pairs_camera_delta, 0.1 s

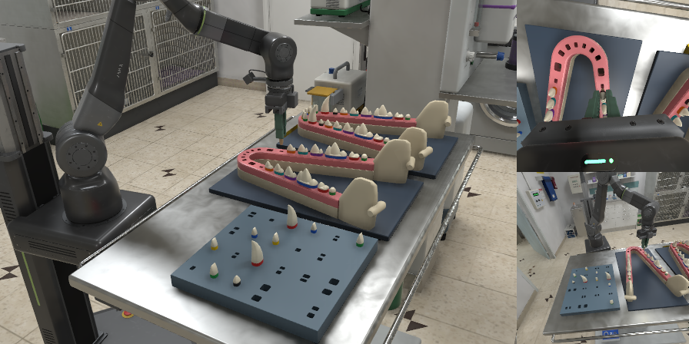R 61 -106 1345, 5 89 45, 33 -44 83, 11. Base. Camera 1494, -5 -89 -45

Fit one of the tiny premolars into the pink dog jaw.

position x=-1 y=+1 z=-2 grip=-11 | base forward=+0 left=+0 turn_left=+0.0
